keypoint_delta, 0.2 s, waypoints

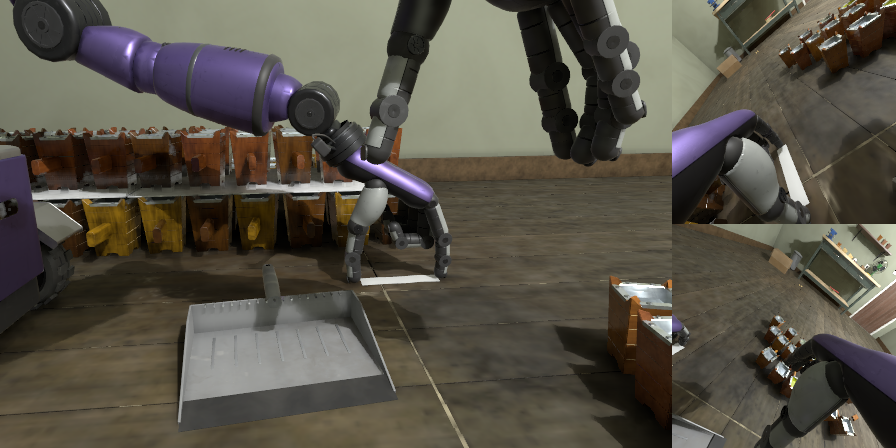R 140 38 466, 0 100 0, 99 0 11, 168, tips 26 -18 216, 37 182 218, 7 183 219, -22 184 213, -49 181 180. L 116 309 834, 0 100 0, -99 0 -12, 97, tips 26 3 217, 26 -165 219, 11 -76 130, -18 -70 116, -37 -68 105. Camera 333, 0 25 97, 100 1 0

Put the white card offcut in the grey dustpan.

R500500500 L499504501520499502479499497t500491500i500507500m500500500r500500500l501500500
